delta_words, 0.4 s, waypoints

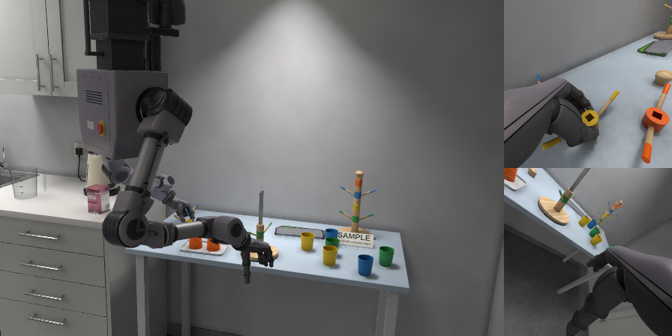R 40 653 1361, 24 97 -1, 59 -13 80, 96, tips 15 -12 123, 26 105 124, 5 106 125, -11 40 66, -27 37 59. L -287 743 2074, 37 89 -26, -57 0 -82, 26, tips 15 -26 124, 22 -67 125, 5 -67 125, -11 -40 62, -27 -38 56. Base. Camera 1568, 1 22 98, 100 -3 0

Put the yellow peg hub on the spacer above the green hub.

R tipaway 0t500500500i500500500r500499500l500500500 L right 1 up 2 near 1 close 15t502487497i499507498m500505498r500500496l500500498 B500500500
